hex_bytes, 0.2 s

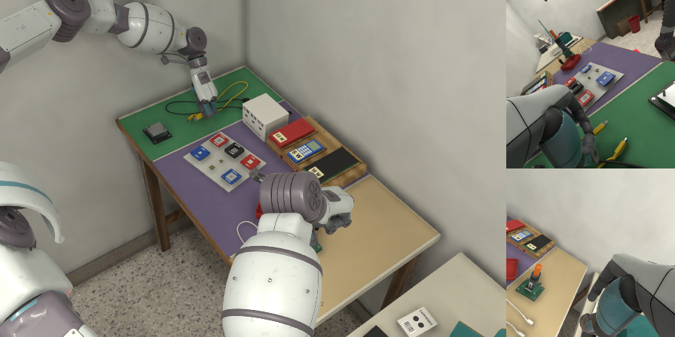R 150 891 638, 0 100 0, 82 0 58, 13, tips 21 34 153, 23 82 154, 9 54 93. L -154 1207 1363, 1 100 1, -51 0 86, 0, tips 25 -47 133, 28 -65 135, 8 -55 81. Base. Camera 1234, 1 74 68, 100 -1 0

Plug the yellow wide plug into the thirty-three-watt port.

800800800800800800E478008008008008008008008008007EF7B17167E37D8986FFF8008008008008008008007F67EE800800800
